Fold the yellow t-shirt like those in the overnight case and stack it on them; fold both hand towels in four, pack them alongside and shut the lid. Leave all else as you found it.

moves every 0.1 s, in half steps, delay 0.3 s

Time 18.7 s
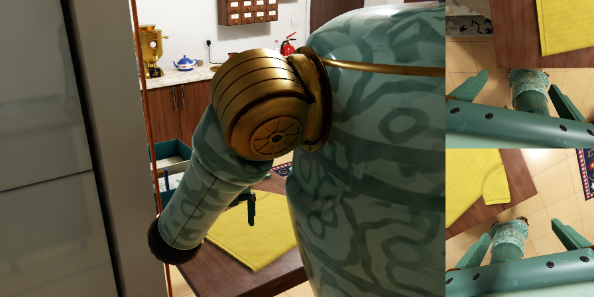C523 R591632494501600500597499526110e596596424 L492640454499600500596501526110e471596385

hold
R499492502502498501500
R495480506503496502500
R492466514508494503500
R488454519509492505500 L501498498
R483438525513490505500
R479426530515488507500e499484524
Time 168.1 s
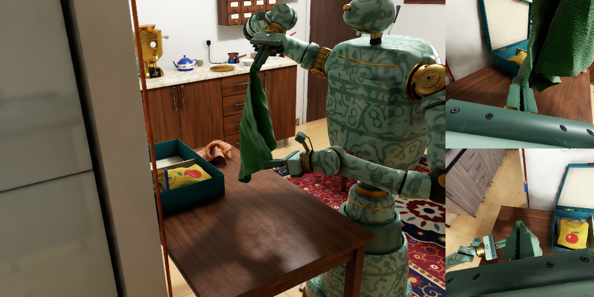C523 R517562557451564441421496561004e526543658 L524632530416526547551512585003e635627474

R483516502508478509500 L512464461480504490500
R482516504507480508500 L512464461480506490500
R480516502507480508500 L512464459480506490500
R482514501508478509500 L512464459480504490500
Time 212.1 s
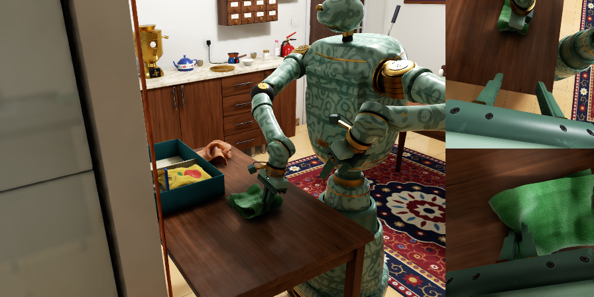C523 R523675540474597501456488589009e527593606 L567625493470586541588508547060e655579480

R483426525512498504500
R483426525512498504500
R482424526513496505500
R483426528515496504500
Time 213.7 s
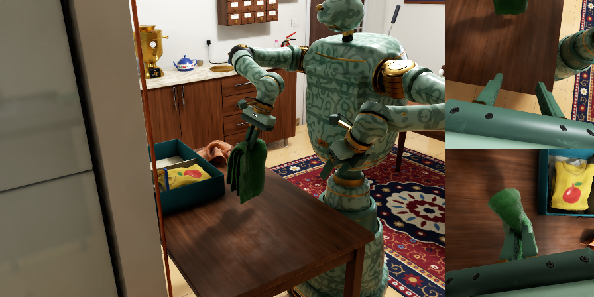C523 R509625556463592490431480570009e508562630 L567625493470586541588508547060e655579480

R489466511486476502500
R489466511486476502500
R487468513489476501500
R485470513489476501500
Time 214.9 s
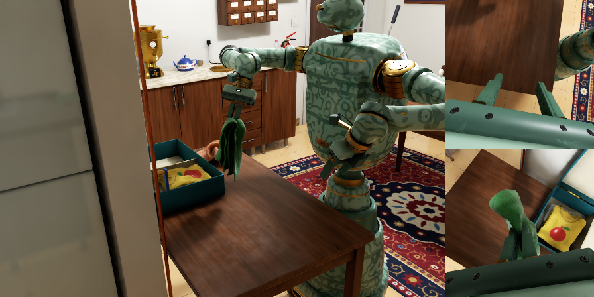C523 R495610567468585459407479529009e501568662 L567625493470586541588508547060e655579480

R457500532508478516500
R456498534508478516500
R457498532508478516500
R458500531509478515500
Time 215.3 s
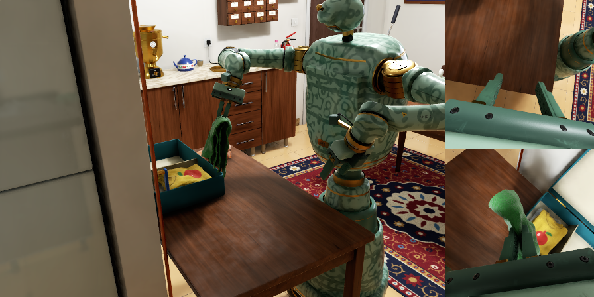C523 R485610574466584458406468512009e501571670 L567625493470586541588508547060e655579480

R457498532509478515500
R457498532506478515500
R457498532506476515500
R457500532508478516500
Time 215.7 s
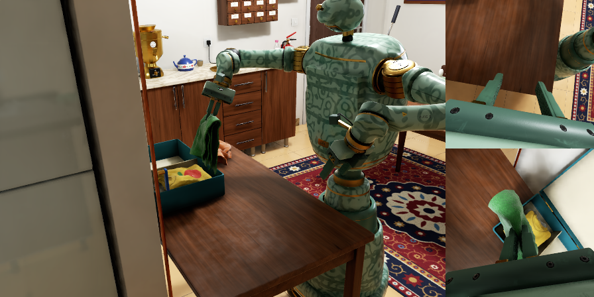C523 R475610581464583457410458494009e502573677 L567625493470586541588508547060e655579480

R457498532508478516500
R458498531506478515500
R463498527506480512500
R470498522506484512500
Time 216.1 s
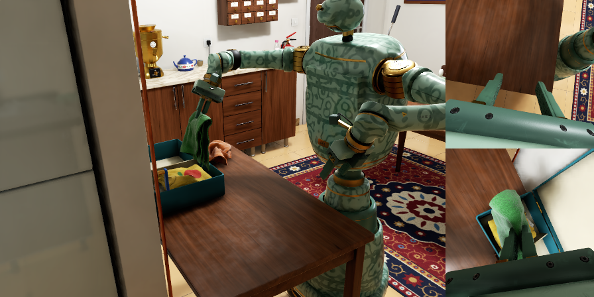C523 R466610589462581456417449477009e503575683 L567625493470586541588508547060e655579480

R478500518505488509500
R485500513503492505500
R492498507502494504500
hold
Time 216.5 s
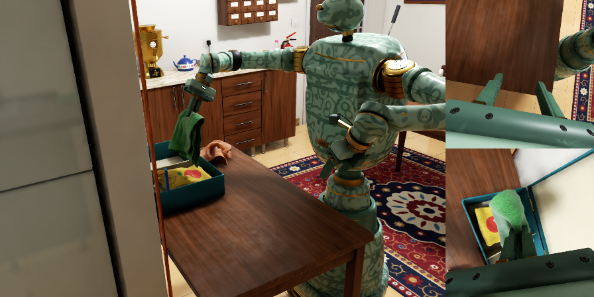C523 R458610594461580454426443464009e504577687 L567625493470586541588508547060e655579480

hold
hold
hold
hold
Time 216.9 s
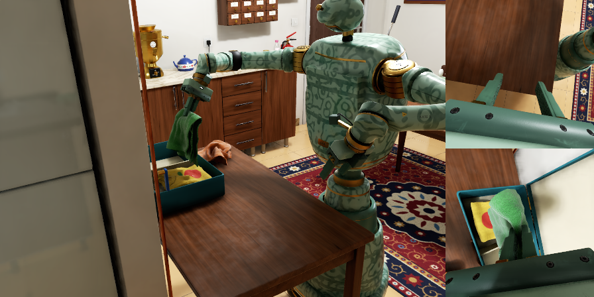C523 R457610596461580454428443461009e504577687 L567625493470586541588508547060e655579480

hold
hold
hold
B500496500
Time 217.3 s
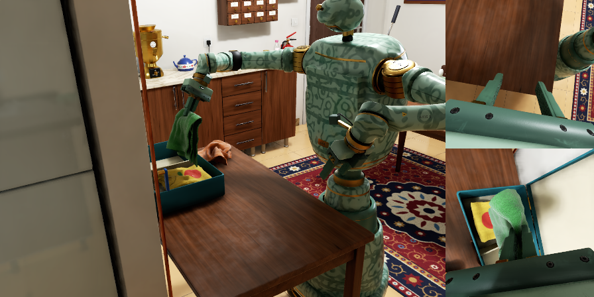C523 R457610596461580454428443462009e504577687 L567625493470586541588508547060e655579480

B501487500
B503475500
B505463500
B505453500
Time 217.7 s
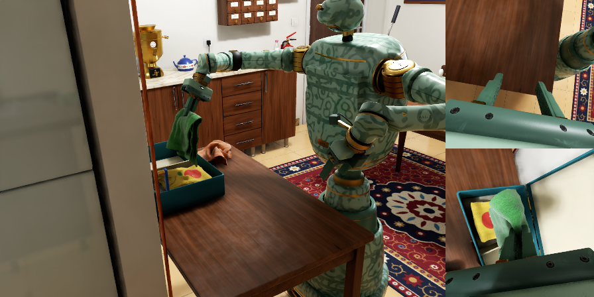C523 R456610596461580454428443461009e503577689 L567626493470586541588508547060e654579482

B506446501
B506443501
B506444500
B506447500
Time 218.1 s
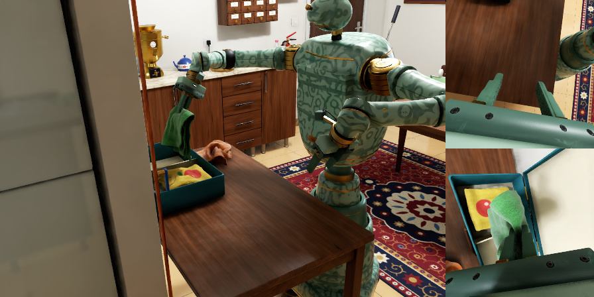C523 R446610611461580454428443461009e492577705 L557626508470586541588508547060e643579498

B505453500
B504461500
B503471500
B502484500
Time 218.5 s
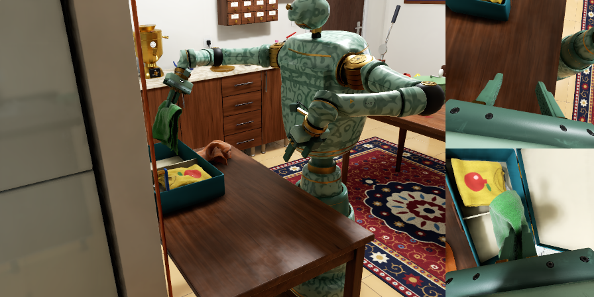C523 R432610631461580454428443462009e479577725 L543625529470586541588508547060e630579517

hold
hold
hold
hold
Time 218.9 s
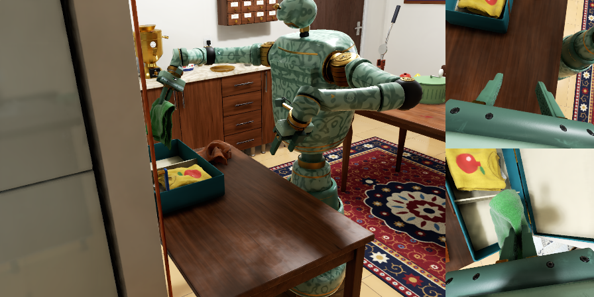C523 R426610641461580454428443462009e474577732 L537625538470586540588508547060e625579524

hold
hold
hold
hold
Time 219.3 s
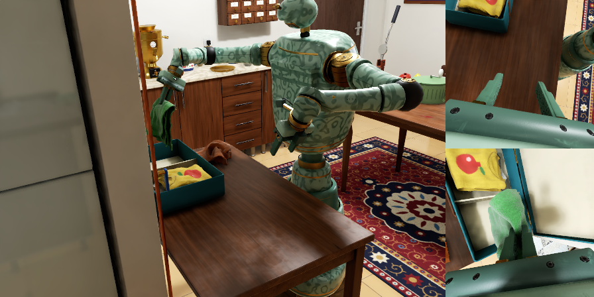C523 R427610640461580454428443462009e474577731 L537625537470586541588508547060e625579524

hold
hold
hold
hold
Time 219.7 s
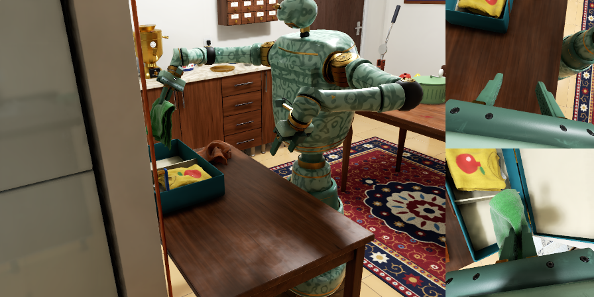C523 R427610640461580454428443462009e474577731 L537625537470586541588508547060e625579524

hold
hold
hold
hold
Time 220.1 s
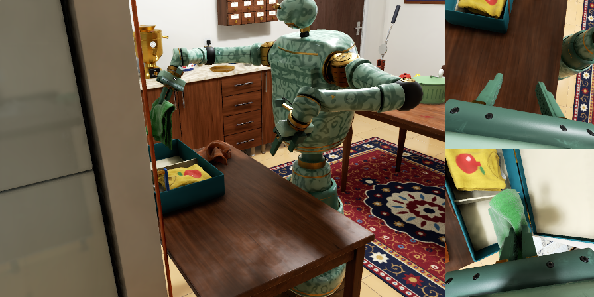C523 R427610640461580454428443461009e474577731 L537625537470586541588508547060e625579524

hold
hold
hold
hold
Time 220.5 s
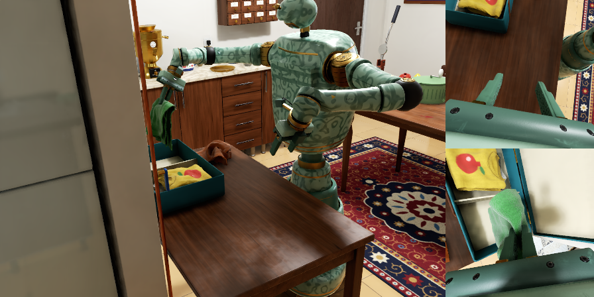C523 R427610640461580454428443461009e474577731 L537625537470586541588508547060e625579524

hold
hold
hold
hold
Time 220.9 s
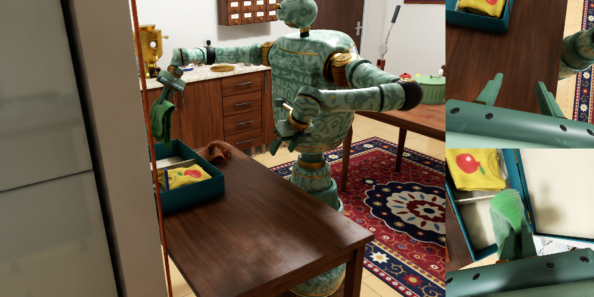C523 R427610640461580454428443461009e474577731 L537625537470586541588508547060e625579524

hold
hold
hold
hold
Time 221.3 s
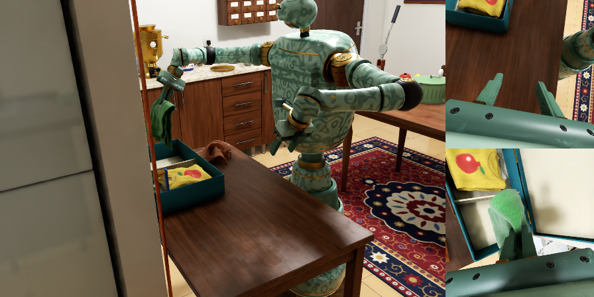C523 R427610640461580454428443461009e474577731 L537625537470586541588508547060e625579524

R498504499
R492508497
R488514496
R485520493
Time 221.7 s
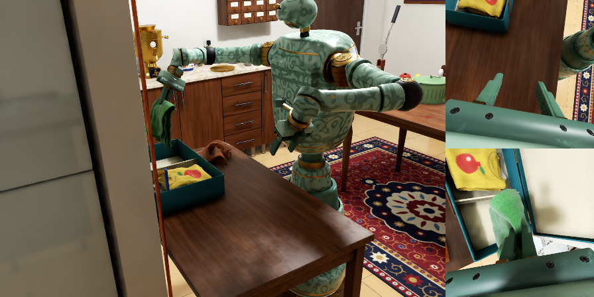C523 R427610640461580454428443462009e474577731 L537625537470586541588508547060e625579524

R482526491
R479530488
R476532489
R476532489
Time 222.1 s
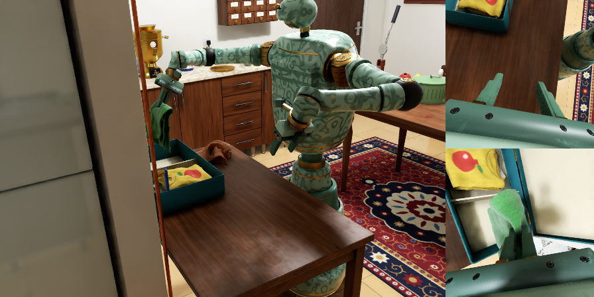C523 R424614638461580454428443461009e474579729 L537625537470586541588508547060e625579524

R475532490
R476532489
R476530489
R476530489
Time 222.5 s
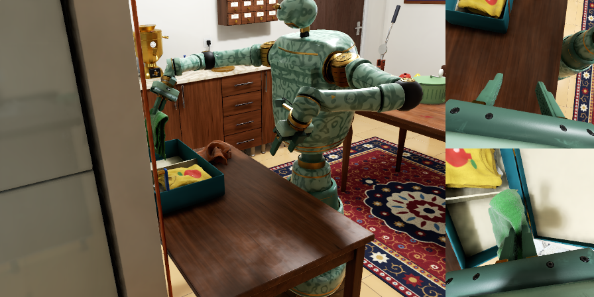C523 R418622636461580454428443461009e473583724 L537625537470586541588508547060e625579524

R474526487499500502500
R471520485
R468514483
R464510482
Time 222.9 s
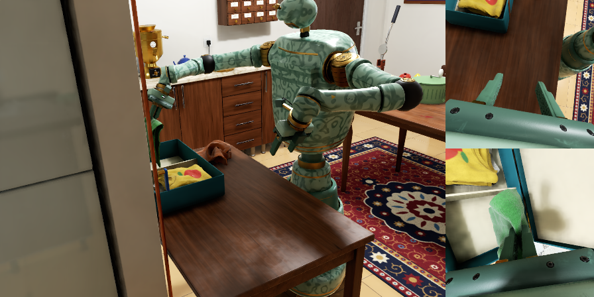C523 R412629633461580454428443461009e472587719 L537625537470586541588508547060e625579524

R464508482
R464508482
R470510484
R479514488
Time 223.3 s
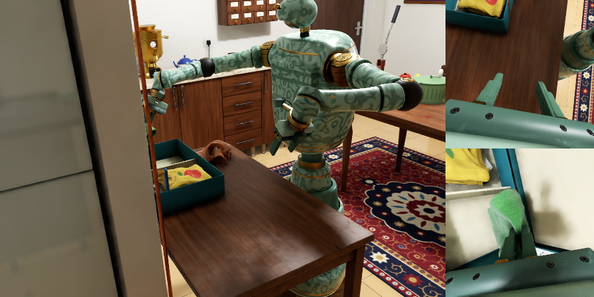C523 R405632629462580454427443462009e472588709 L537625537470586541588508547060e625579524

R497520498
R514526508
R528522517501500498500
R535514520
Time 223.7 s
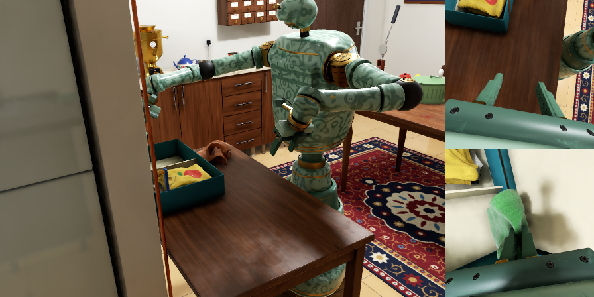C523 R399636626461580454428443462009e472590703 L537625537470586541588508547060e625579524

R540510521502498497500e499496543
R540510521502498497500
R537512521502498497500
R537516521504498495500
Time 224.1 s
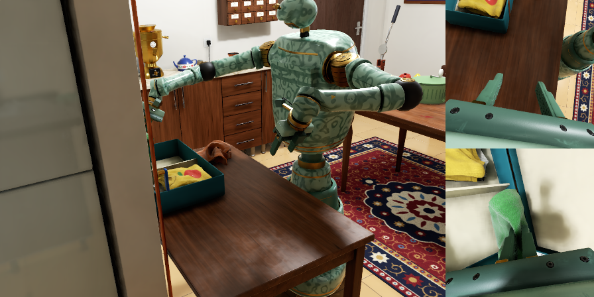C523 R405640630462580454427443462009e472591711 L537625537470586541588508547060e625579524

R537518521505498494500
R536520518505498494500
R536522518503500492500
R536524518505500491500
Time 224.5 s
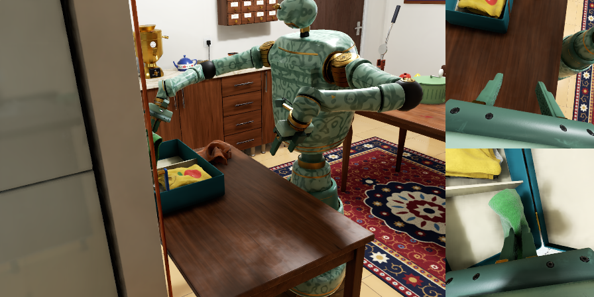C523 R413643634464582456425446461009e473592718 L537625537470586541588508547060e625579524

R534524519505498491500
R532524517506498489500
R528524517507500488500
R525526514508500486500
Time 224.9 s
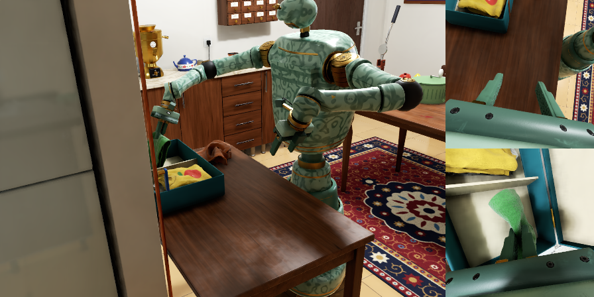C523 R421648638469585458422452459009e474593723 L537625537470586541588508547060e625579524

R521528512508498486500
R521526509508498486500
R521526512508500486500
R521526512510500485500
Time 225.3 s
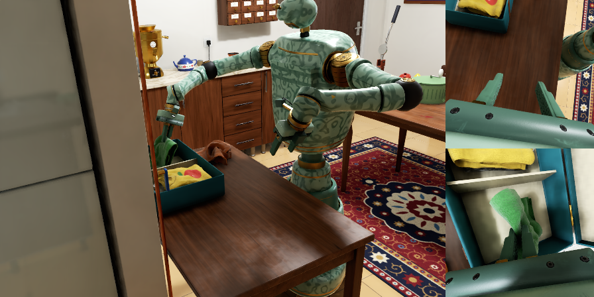C523 R426654641477590462419461457009e475594724 L537625537470586541588508547060e625579524

R517528511508500483500
R514528508507500485500
R509528505508500486500
R508528503508500486500
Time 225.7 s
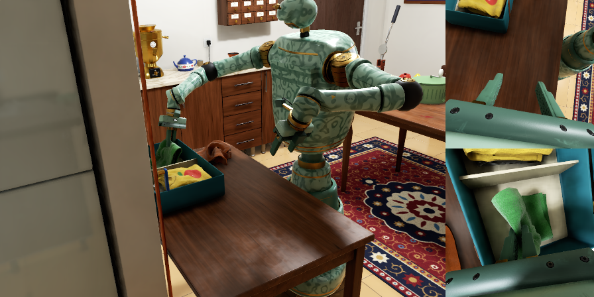C523 R431660643486594467415472455009e475596721 L537625537470586541588508547060e625579524

R506528502508500486500
R505526504508500486500
R505526504508500486500
R506526502507500488500
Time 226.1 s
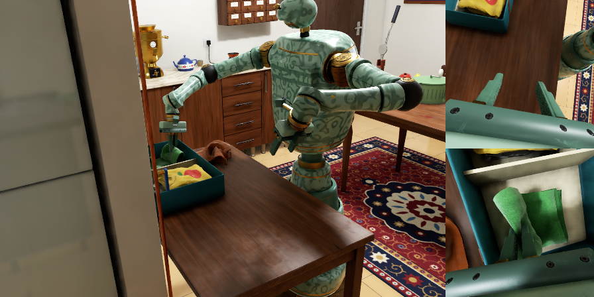C523 R433667644496596472413483454009e475598716 L537625537470586541588508547060e625579524

R506522502506500489500
R505518504506500489500
R504514501503500492500
R502510501504502495500
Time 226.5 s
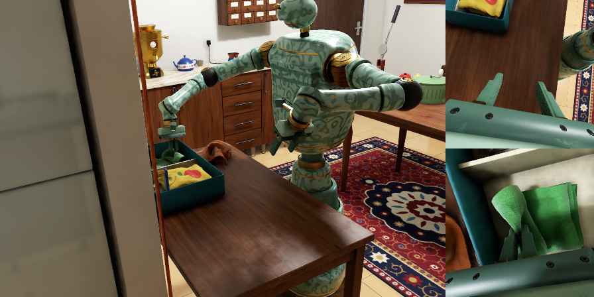C523 R434673645505597477412494453009e475600710 L537625537470586541588508547060e625579524

hold
R502500501501500498500
hold
hold
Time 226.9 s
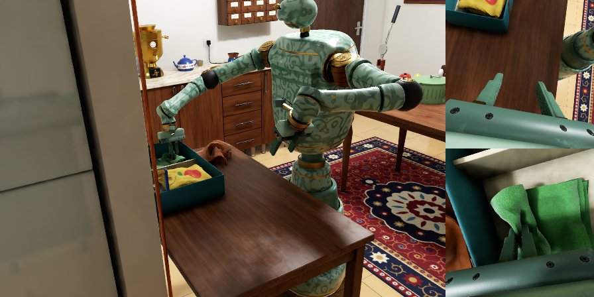C523 R434676645510597480411499454009e475601707 L537625537470586541588508547060e625579524

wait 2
R506502505
R514504508501500498510
R512502507501500498508
R506500502500500500516
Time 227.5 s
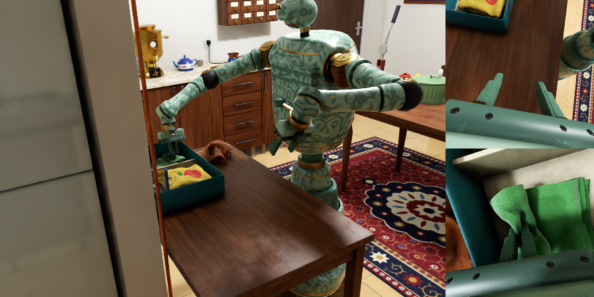C523 R434676645510597480411499453009e475601708 L537625537470586541588508547060e625579524

hold
R502496501
R502472501e494480508
R502448501e489466514
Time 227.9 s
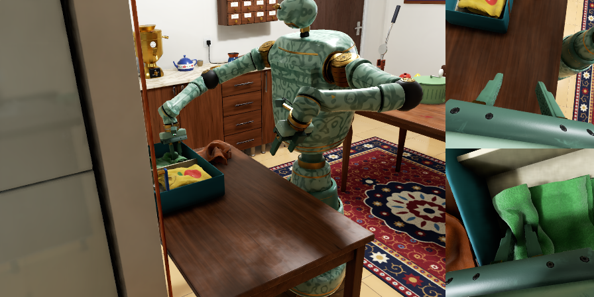C523 R436676646510597480411499454034e475602710 L537625537470586541588508547060e625579524

R502438501
R500438500
R494438498501500498500
R487438497503500500500
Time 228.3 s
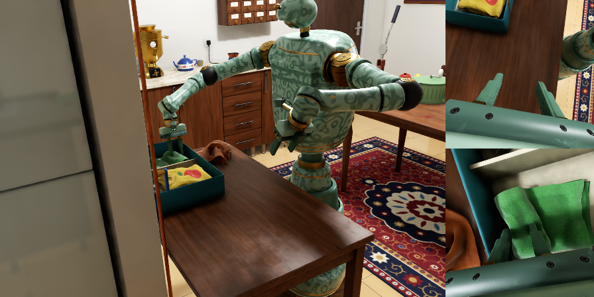C523 R436667646510598480411499454034e474596713 L537625537470586541588508547060e625579524

R484440495504500501500
R484440495506500502500
R487438495
R487444495503498502500
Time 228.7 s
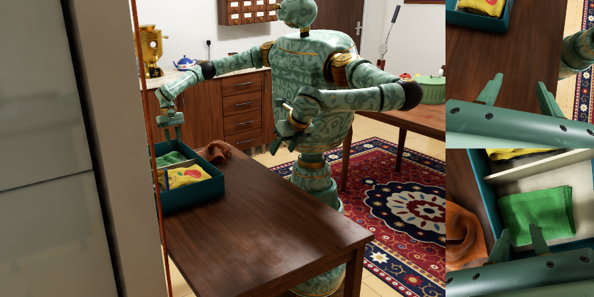C523 R434654645510598482411500454034e472590712 L537625537470586541588508547060e625579524

R490464497
hold
hold
R502500501
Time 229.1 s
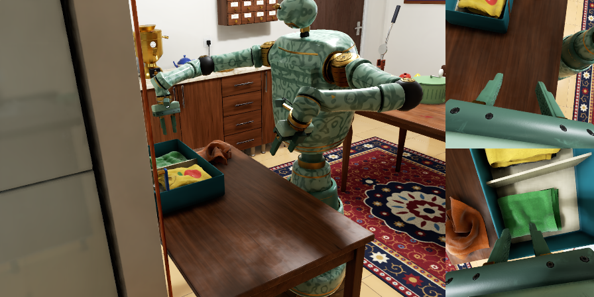C523 R431643644508598484412500453034e471584709 L537625537470586541588508547060e625579524

R503500502500502500500
R508500509502504501500
R514500518503508502503
R522502527503514502500
R530504536506518502504
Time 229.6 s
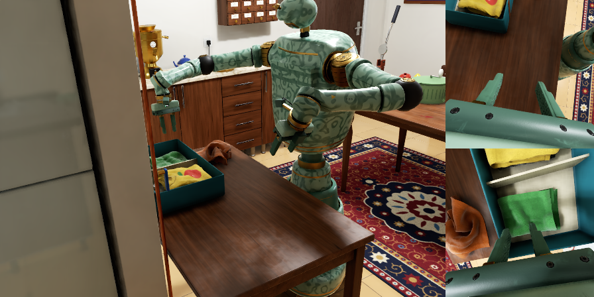C523 R431643645508598485411500454034e471584711 L537625537470586541588508547060e625579524

R537504547508522503500
R544504555509526505503
R546504559509528505500
R546504559509530505503
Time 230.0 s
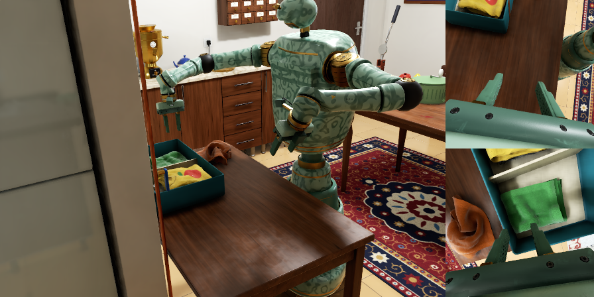C523 R437644651504599488407499464040e472583721 L537625537470586541588508547060e625579524

R544506557509530505500e515482552
R542510553509528505500
R535518546505528504500
R528528539500530500500
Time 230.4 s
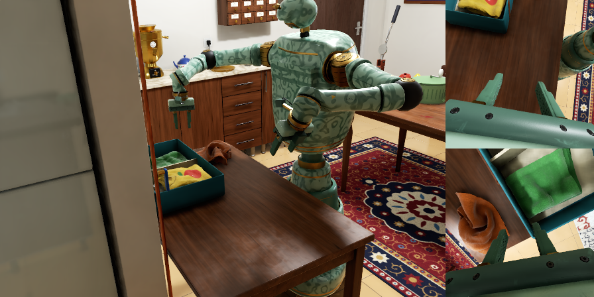C523 R446645663497600494401496485046e476580734 L537625537470586541588508547060e625579524

R522536537497532500500
R520538533497530500500
R516530528497526500500
R513524523497520500500
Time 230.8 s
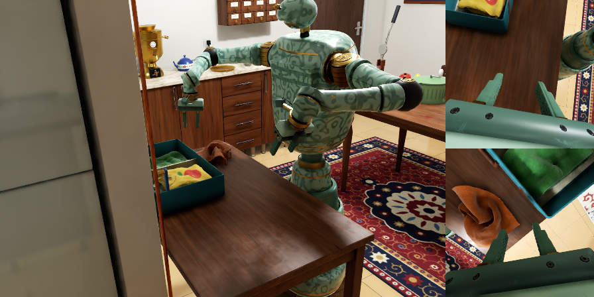C523 R453650673494600497400494508046e479581743 L537625537470586541588508547060e625579524

R509520517499516502500
R509514512500512500500
R505506507500506500500
hold
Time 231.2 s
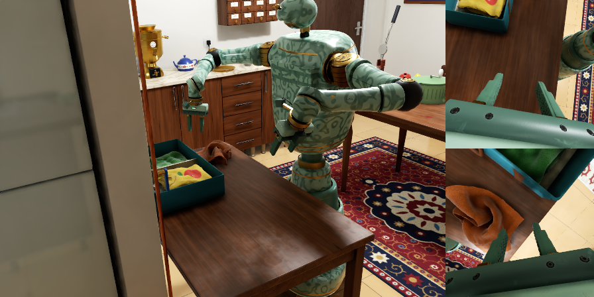C523 R457656679493600496404494526046e482583747 L537625537470586541588508547060e625579524

hold
R500506500
R499514502501502498500
R499524504501506496500
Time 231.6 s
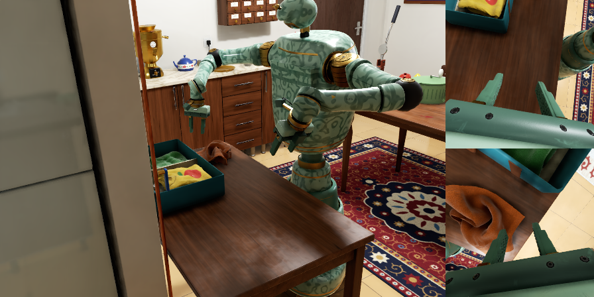C523 R458658680492600496405494530046e483583748 L537625537470586541588508547060e625579524

R499530504501508496503
R499538504504510495500
R498546506504512495504
R496548505502510494500
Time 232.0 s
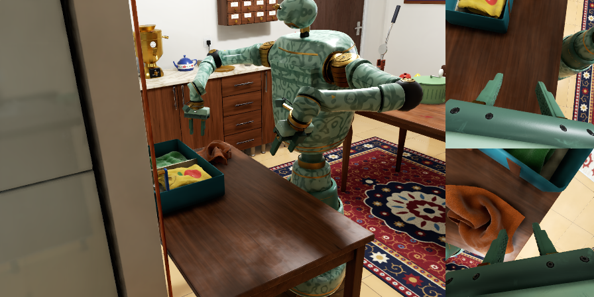C523 R457662680494600497406496533046e482585747 L537625537470586541588508547060e625579524

R498548506502510494500
R499550504501508496500
R500548503
R502540501
